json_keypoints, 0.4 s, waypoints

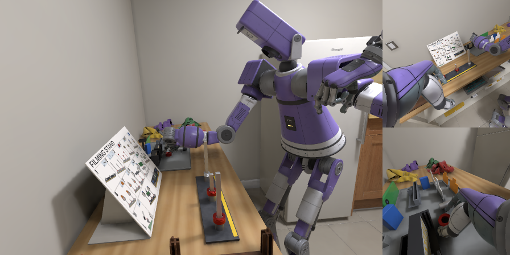R 463 -513 833, 25 -53 -81, -91 -42 0, 30, tips 15 16 124, 15 78 125, 7 44 74, -10 40 66. L 259 294 1163, -13 -22 -97, -86 50 0, 29, tips 15 -16 124, 15 -78 125, 7 -43 74, -10 -40 66. Base. Camera 858 626 1283, -43 -87 -25, -89 46 -6
{"right": {"points": [433.4, -449.1, 930.5, 485.7, -502.6, 833.5, 440.6, -523.5, 833.4], "thumb": [14.9, 16.1, 123.8], "index": [15.4, 78.1, 125.5], "middle": [6.7, 43.6, 73.6], "ring": [-9.9, 40.3, 65.8]}, "left": {"points": [274.1, 319.9, 1279.3, 237.5, 306.4, 1163.2, 280.2, 281.4, 1163.2], "thumb": [14.8, -16.0, 124.0], "index": [14.8, -77.6, 125.2], "middle": [6.6, -43.4, 74.1], "ring": [-9.8, -40.2, 66.2]}, "base": [0.0, 0.0, 0.000]}

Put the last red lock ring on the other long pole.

{"right": {"points": [433.5, -448.8, 914.8, 486.1, -502.4, 818.0, 441.2, -523.3, 817.8], "thumb": [15.0, 17.1, 124.3], "index": [15.4, 76.6, 125.5], "middle": [6.7, 43.6, 73.7], "ring": [-9.9, 40.3, 65.9]}, "left": {"points": [274.1, 319.9, 1279.3, 237.5, 306.3, 1163.2, 280.2, 281.4, 1163.2], "thumb": [14.2, -15.5, 124.0], "index": [14.8, -77.7, 125.2], "middle": [6.6, -43.2, 73.8], "ring": [-9.9, -40.1, 65.4]}}
